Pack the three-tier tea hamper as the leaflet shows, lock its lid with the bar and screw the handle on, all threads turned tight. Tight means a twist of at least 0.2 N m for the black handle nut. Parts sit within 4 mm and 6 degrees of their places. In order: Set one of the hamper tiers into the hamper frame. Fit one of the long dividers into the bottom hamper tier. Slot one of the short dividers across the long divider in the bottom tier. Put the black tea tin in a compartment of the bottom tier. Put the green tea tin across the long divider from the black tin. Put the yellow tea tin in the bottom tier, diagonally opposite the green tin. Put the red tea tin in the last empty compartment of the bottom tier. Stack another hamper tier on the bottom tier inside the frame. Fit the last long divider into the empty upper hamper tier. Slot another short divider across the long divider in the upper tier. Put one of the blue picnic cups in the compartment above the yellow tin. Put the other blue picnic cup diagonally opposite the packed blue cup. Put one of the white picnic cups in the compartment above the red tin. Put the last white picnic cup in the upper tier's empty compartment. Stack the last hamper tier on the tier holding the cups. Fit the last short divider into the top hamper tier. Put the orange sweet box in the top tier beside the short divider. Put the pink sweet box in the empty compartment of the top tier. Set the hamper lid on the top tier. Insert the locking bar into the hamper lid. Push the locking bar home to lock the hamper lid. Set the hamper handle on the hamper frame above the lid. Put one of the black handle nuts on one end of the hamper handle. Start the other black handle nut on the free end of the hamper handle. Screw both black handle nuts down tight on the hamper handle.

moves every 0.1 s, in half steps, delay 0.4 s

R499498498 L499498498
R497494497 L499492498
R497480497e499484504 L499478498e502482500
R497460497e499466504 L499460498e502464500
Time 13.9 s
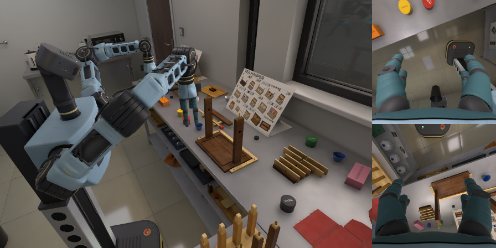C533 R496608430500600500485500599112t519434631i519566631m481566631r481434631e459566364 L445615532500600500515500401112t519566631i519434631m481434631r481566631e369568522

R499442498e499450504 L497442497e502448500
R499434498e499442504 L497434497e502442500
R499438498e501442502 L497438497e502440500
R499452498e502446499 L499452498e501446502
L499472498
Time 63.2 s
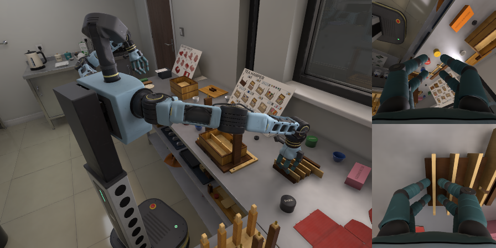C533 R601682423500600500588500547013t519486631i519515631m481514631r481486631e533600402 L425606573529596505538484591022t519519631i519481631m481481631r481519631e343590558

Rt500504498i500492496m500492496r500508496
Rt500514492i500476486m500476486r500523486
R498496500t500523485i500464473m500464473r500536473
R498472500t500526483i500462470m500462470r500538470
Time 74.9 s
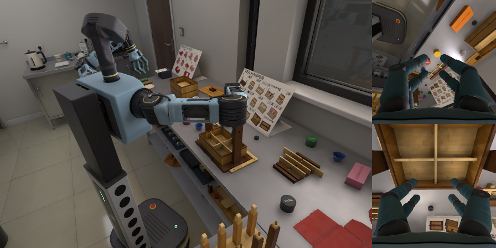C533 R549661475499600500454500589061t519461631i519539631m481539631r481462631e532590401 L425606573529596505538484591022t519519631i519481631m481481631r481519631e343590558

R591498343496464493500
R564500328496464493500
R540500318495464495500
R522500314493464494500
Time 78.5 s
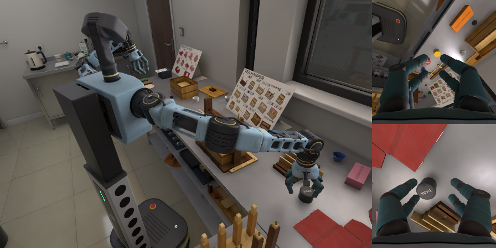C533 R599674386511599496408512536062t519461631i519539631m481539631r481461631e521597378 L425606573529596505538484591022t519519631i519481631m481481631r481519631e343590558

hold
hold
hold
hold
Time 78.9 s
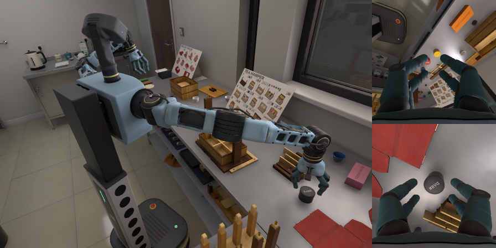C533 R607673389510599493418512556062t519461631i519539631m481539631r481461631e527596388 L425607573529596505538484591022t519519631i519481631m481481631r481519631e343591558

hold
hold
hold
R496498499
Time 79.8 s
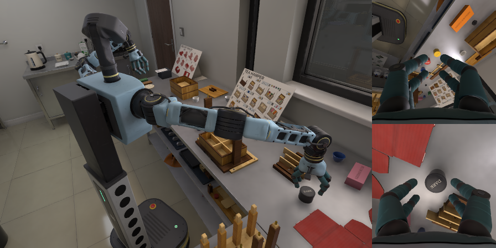C533 R608673390510599493420512559062t519461631i519539631m481539631r481461631e529597391 L425606572529596505538484591022t519519631i519481631m481481631r481519631e343591558

R496498499500502500500
hold
R498510500t500505500i500495500m500495500r500505500
R498528500
R498544500t500505500i500495500m500495500r500505500
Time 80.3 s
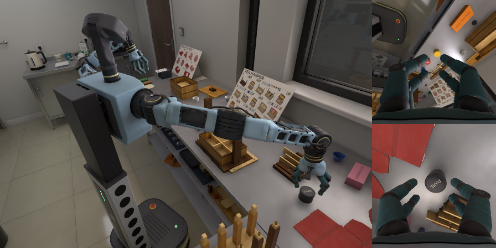C533 R608673390510599493420512559062t519461631i519539631m481539631r481461631e528596390 L425606573529596505538484591022t519519631i519481631m481481631r481519631e343591558

R498552501t500505500i500495500m500495500r500505500
R496542499t500505500i500495500m500495500r500505500
R496526499t500505500i500495500m500495500r500505500
Rt500505500i500495500m500495500r500505500
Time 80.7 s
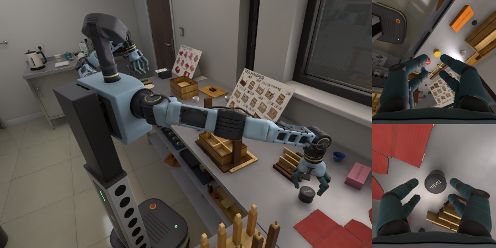C533 R608675390510599493420512559056t519464631i519536631m481536631r481464631e529597391 L425606572529596505538484591022t519519631i519481631m481481631r481519631e343591558

R498502500500500500500t500505500i500495500m500495500r500505500
Rt500505500i500495500m500495500r500505500
Rt500501500i500495500m500499500r500500501
Rt500503499i500496499m500495499r500504499
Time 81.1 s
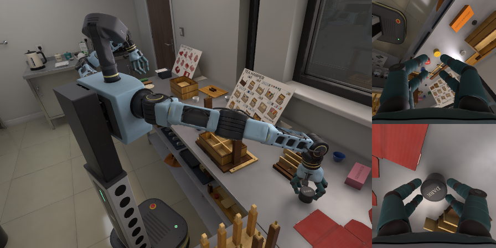C533 R607682390510599493420512559045t519470631i519531631m481531631r481469631e530600394 L425606573529596505538484591022t519519631i519481631m481481631r481519631e343591558

Rt500509497i500487496m500486496r500514496
R498484500t500512496i500484495m500482495r500518495
R498456500t500511497
R498414500
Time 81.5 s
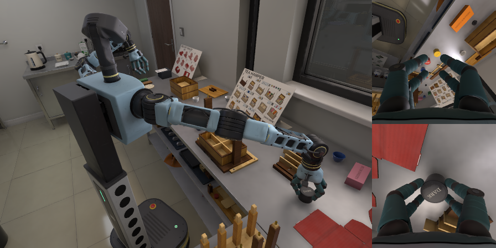C533 R607682390510599493420512559038t519474632i519528631m481529631r481472631e530601395 L425606573529596505538484591022t519519631i519481631m481481631r481519631e343591558

R496370499r500515496
R496338501t500511497i500482495m500481495r500517495
R494318499t500513497i500480494m500479494r500520494
R493312502t500514496i500478493m500477493r500522493
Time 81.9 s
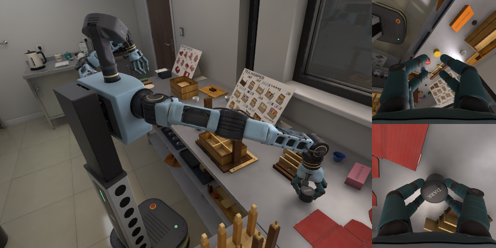C533 R608681390510599493420512559035t519475630i519526631m481527631r481474631e530600394 L425606573529596505538484591022t519519631i519481631m481481631r481519631e343591558

R490312508498502500500
R477328534498506501500
R456354570498512501500
R437394606500518502500
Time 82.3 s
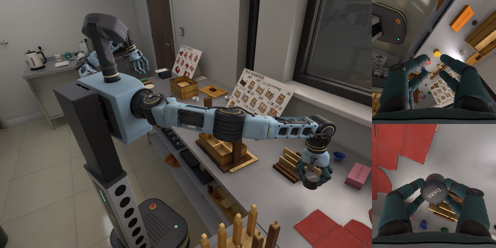C533 R608659390510599493420512559034t519475630i519526631m481527631r481474631e526594386 L425606572529596505538484591022t519519631i519481631m481481631r481519631e343591558

R422436635500524502500
R411468653500526502500
R407488663500526502500
R404496666500526502500e511486523
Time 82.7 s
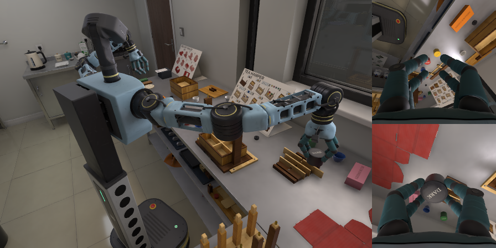C533 R605633394510599493422512561034t519476630i519526631m481527631r481474631e525590385 L425606572529596505538484591022t519519631i519481631m481481631r481519631e343591558

R404498666501526502500e516476535
R404498666501528502500
R404500666503528503500
R399500661501528502500
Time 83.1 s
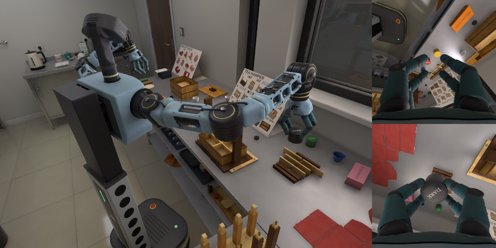C533 R594625416510599491430513570034t519476630i519526631m481527631r481474631e525589384 L425606572529596505538484591022t519519631i519481631m481481631r481519631e343591558

R391502655501526502500
R373502624501524502500e515472555
R350502577501518502500
R335506518503514503500
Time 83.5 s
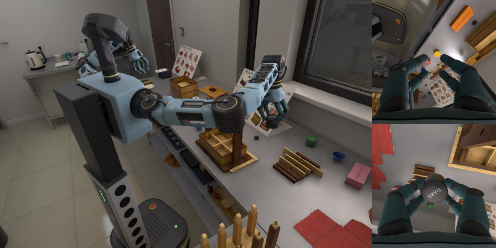C533 R580624442509599489441514580034t519476630i519526631m481527631r481474631e528586390 L425606573529596505538484591022t519519631i519481631m481481631r481519631e343591558

R329514467
R343542442
R371584438
R408628453
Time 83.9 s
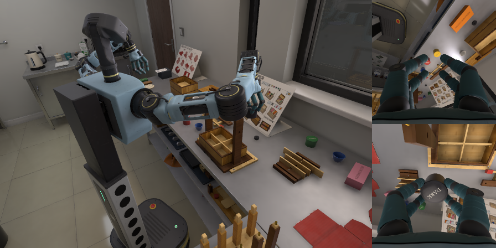C533 R563624463507599488452514587034t519476630i519526631m481527631r481474631e531581398 L425607573529596505538484591022t519519631i519481631m481481631r481519631e343590558

R445658472t499513496i501478492m501477492r501522492
R471662485
R485644492
R491608494
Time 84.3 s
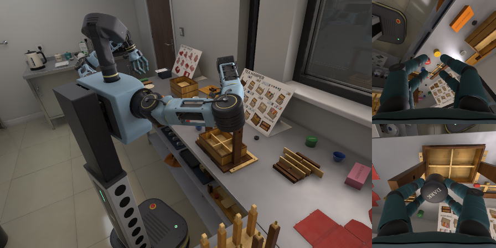C533 R539629458508599490455512589034t519476630i519526631m481527631r481474631e527587388 L425606572529596505538484591022t519519631i519481631m481481631r481519631e343590558

R495564497i501478493m501477493r501522493
Ri501478493m501477493r501522493
Ri501478493m501477493r501522493
R499502498i501478492m501477492r501522492
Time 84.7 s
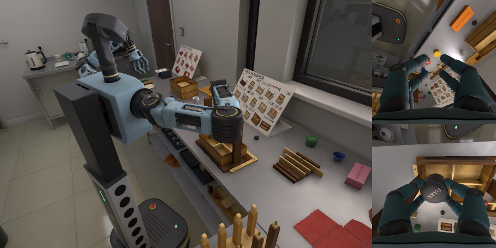C533 R532653454506599489455513589034t519476630i519526631m481527631r481474630e525593384 L425607573529596505538484591022t519519631i519481631m481481631r481519631e343590558

Ri501478492m501477492r501522492
Ri501478492m501477492r501522492
R499502498i501478493m501477493r501522493
R499508496502500500500i501478493m501477493r501522493
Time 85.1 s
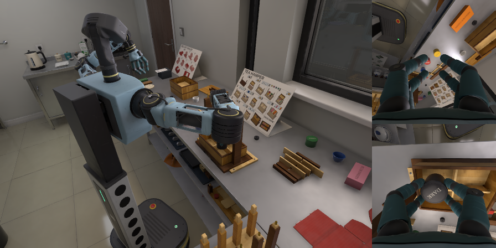C533 R532661454506599489455512588034t519476630i519526631m481527631r481474630e526594385 L425606573529596505538484591022t519519631i519481631m481481631r481519631e343590558

R499522496i501478492m501477492r501522492
R499536496i501478493m501477492r501522493
R499550496502500500500i501478493m501477492r501522493
R499562498i501478493m501477492r501522493
R499562498i501478492m501477492r501522492
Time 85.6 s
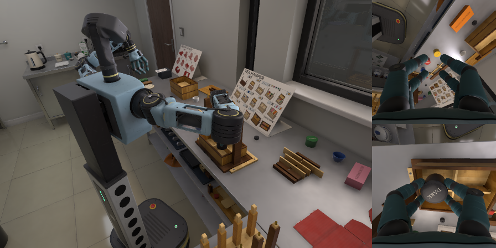C533 R532662454506599490455512588034t519476630i519526631m481527631r481474630e525594384 L425606573529596505538484591022t519519631i519481631m481481631r481519631e343590558

R499554498i501478492m501477492r501522492
R499540498i502478493m502477492r502522493
Ri502478493m502477492r502522493
Ri502478493m502477492r502522493
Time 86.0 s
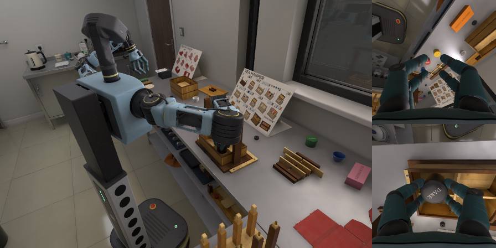C533 R532669454505599490455511589034t519476630i519526631m481527631r481474630e526595385 L425606573529596505538484591022t519519631i519481631m481481631r481519631e343590558

Ri502478492m502477492r502522492
Ri502478492m502477492r502522492
R499500498i502478492m502477492r502522492
Ri502478493m502477493r502522493
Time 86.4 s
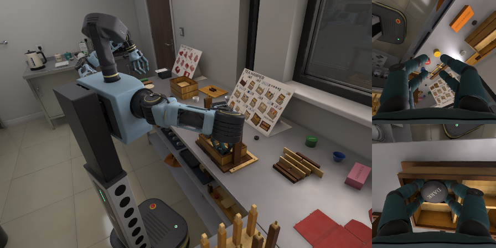C533 R532676454505599490455511589034t519476630i519526631m481527631r481474630e527596387 L425606573529596505538484591022t519519631i519481631m481481631r481519631e343590558

Rt499507499i501489497m501488497r501511497
R498502500t500501500i500501500m500501500r500500499
Rt500498500i500502500m500502500r500498500
Rt500496500i500504500m500504500r500496500
R499496498t500493500i500506500m500506500r500494500
R499486498t500492500i500507500m500506500r500494500
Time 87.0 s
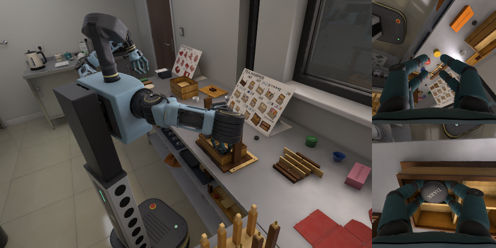C533 R532677453505599491455511589035t519475631i519526631m481527631r481474630e527596387 L425606573529596505538484591022t519519631i519481631m481481631r481519631e343590558

R500468498t500495500i500504500m500503500
R500448500r500498500
R502416509504500499500
R503382521510500500500
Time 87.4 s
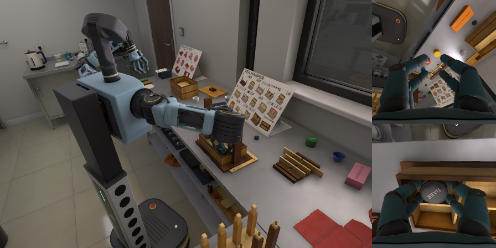C533 R532677454505599491455511589044t519470631i519531631m481532631r481469630e527596387 L425607573529596505538484591022t519519631i519481631m481481631r481519631e343590558

R506352534516500502500
R508334543520500503500
R509326549519500505500
R508324551521498505500t499500500e509460523
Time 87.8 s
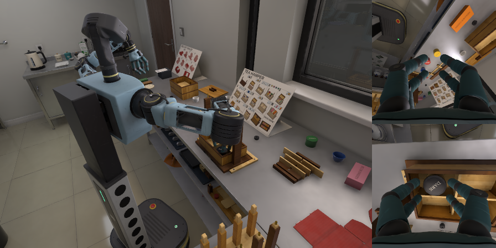C533 R532668454505600492455510589051t519466631i519533631m481534631r481466630e526595385 L425606573529596505538484591022t519519631i519481631m481481631r481519631e343590558

R508324551521498505500e513452530
R508322551524498504500
R507336547522500503500
R505358540518500502500
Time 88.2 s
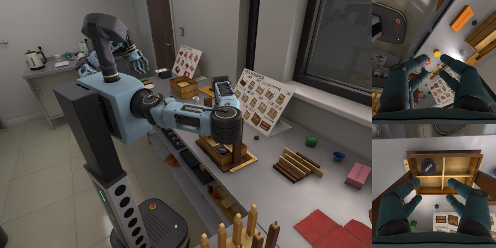C533 R534643461504600502455500589051t519466631i519533631m481534631r481466630e525592383 L425606573529596505538484591022t519519631i519481631m481481631r481519631e343590558

R503396530514500501500
R500438518
R500470508
hold
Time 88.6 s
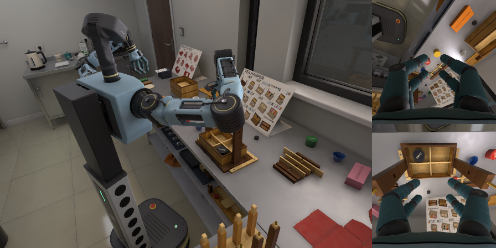C533 R535617469502599513455489588051t518466631i519533631m481534631r481466630e527585388 L425607573529596505538484591022t519519631i519481631m481481631r481519631e343590558

hold
hold
hold
hold
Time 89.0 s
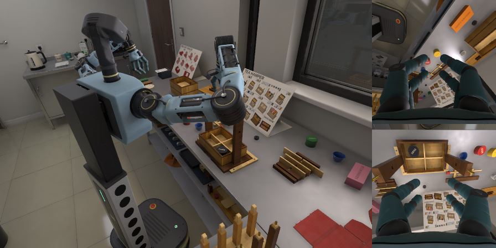C533 R536607473502598518455485588051t518466631i519533631m481534631r481466630e528581392 L425607573529596505538484591022t519519631i519481631m481481631r481519631e343590558

hold
hold
R500500498
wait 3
B500500501
B499496507
B497488519
B496479533
B495471546
B493464557
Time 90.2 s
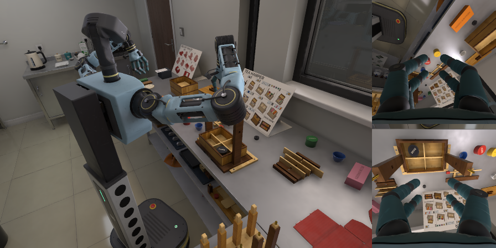C533 R536607473502598518455484588051t518466631i519533631m481534631r481466630e528581392 L425606573529596505538484591022t519519631i519481631m481481631r481519631e343590558

B492458567
B492454574
B493452579
B492451580
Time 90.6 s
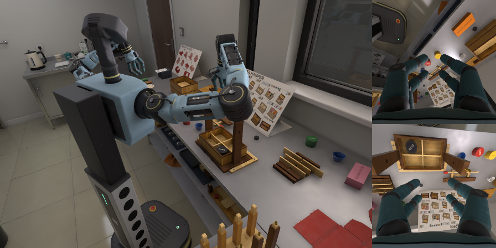C533 R537607477500598518447485584051t518466631i519533631m481534631r481466630e537581396 L418607568529596507531484594022t519519631i519481631m481481631r481519631e339590546

B492451579
B492453575
B493457568
B494463559
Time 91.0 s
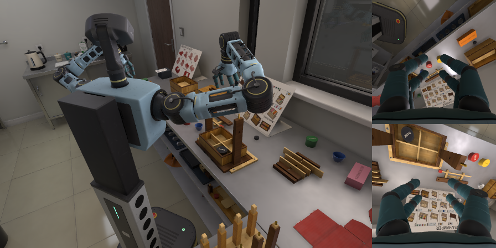C533 R541607488497598518432485571051t518466631i519533631m481534631r481466630e556581408 L406606552527596513511484598022t519519631i519481631m481481631r481519631e332590515

B494470549
B496478536
B497487522
hold
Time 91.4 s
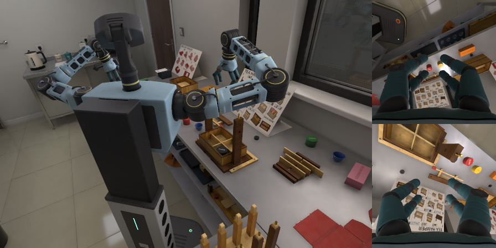C533 R542607500493598517418484555051t518466631i519533631m481534631r481466630e574581425 L397606534523596518490484598022t519519631i519481631m481481631r481519631e332590482

hold
hold
hold
hold
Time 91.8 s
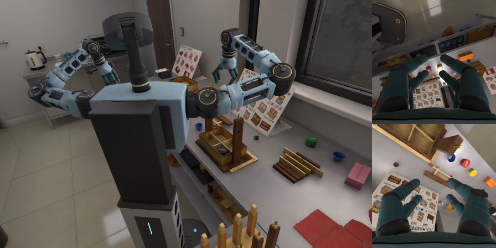C533 R542607506491598516412484546051t518466631i519533631m481534631r481466630e581581436 L394606524521596521479484596022t519519631i519481631m481481631r481519631e334590465

R530514489500502498500t500497500i500503500m500503500r500498500
R556530481499506496500t500495500i500506500m500505500r500495500
R594552469498510493500
R620566461498514491500
